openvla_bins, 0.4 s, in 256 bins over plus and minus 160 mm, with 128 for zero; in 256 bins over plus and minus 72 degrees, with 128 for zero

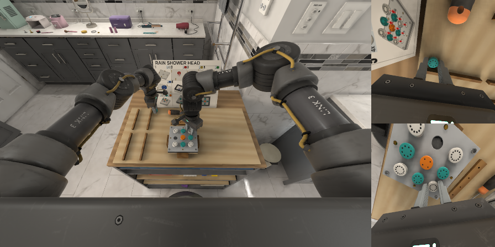R 26 36 665, 0 58 81, -70 -58 42, 25. L -202 -92 831, 0 58 81, -1 81 -58, 25. Base. Head 0 54. Camera 653, 0 -58 -81

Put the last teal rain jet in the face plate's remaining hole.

128 128 128 128 128 128 80 128 129 128 128 128 128 43 128 128 128 128 128
